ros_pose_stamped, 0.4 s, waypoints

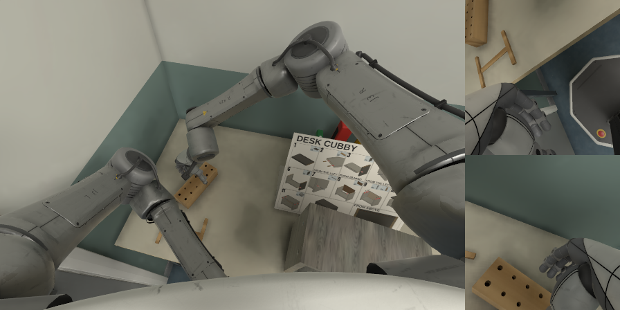R 505 101 888, -14 -16 -98, 64 74 -21, 81, tips 11 2 134, 25 99 135, 7 99 135, -11 100 132. L 72 115 867, -51 28 -81, -85 -4 53, 26, tips 15 -29 135, 25 -71 136, 7 -72 135, -11 -72 131. Base. Head -5 56. Camera 126 -6 1575, 56 -5 -83, -9 -100 0
right_pose: {position: {x: 0.5051, y: 0.1006, z: 0.8884}, orientation: {x: -0.349, y: -0.931, z: 0.098, w: 0.036}}
right_gripper: {position: 0.0808}
right_thumb: {thumb_x: 0.0107, thumb_y: 0.0023, thumb_z: 0.1339}
right_index: {index_x: 0.0251, index_y: 0.0993, index_z: 0.1351}
right_middle: {middle_x: 0.0067, middle_y: 0.0993, middle_z: 0.1352}
right_ring: {ring_x: -0.0112, ring_y: 0.1002, ring_z: 0.1316}
left_pose: {position: {x: 0.0719, y: 0.1148, z: 0.8670}, orientation: {x: 0.657, y: -0.688, z: -0.293, w: 0.094}}
left_gripper: {position: 0.0262}
left_thumb: {thumb_x: 0.0150, thumb_y: -0.0290, thumb_z: 0.1347}
left_index: {index_x: 0.0246, index_y: -0.0712, index_z: 0.1356}
left_middle: {middle_x: 0.0066, middle_y: -0.0717, middle_z: 0.1351}
left_ring: {ring_x: -0.0115, ring_y: -0.0722, ring_z: 0.1313}
base: {forward: 0.0000, left: 0.0000, turn_left: 0.000}
head: {pan: -0.089, tilt: 0.976}

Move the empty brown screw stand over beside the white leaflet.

right_pose: {position: {x: 0.5031, y: 0.0986, z: 0.8335}, orientation: {x: -0.345, y: -0.933, z: 0.098, w: 0.036}}
right_thumb: {thumb_x: 0.0106, thumb_y: 0.0025, thumb_z: 0.1339}
right_index: {index_x: 0.0250, index_y: 0.0994, index_z: 0.1351}
right_middle: {middle_x: 0.0067, middle_y: 0.0994, middle_z: 0.1353}
right_ring: {ring_x: -0.0114, ring_y: 0.1001, ring_z: 0.1315}
left_pose: {position: {x: 0.0720, y: 0.1149, z: 0.8669}, orientation: {x: 0.657, y: -0.688, z: -0.293, w: 0.093}}
left_gripper: {position: 0.0260}
left_thumb: {thumb_x: 0.0152, thumb_y: -0.0290, thumb_z: 0.1347}
left_index: {index_x: 0.0244, index_y: -0.0715, index_z: 0.1356}
left_ring: {ring_x: -0.0114, ring_y: -0.0726, ring_z: 0.1312}
base: {forward: -0.0001, left: 0.0001, turn_left: 0.000}
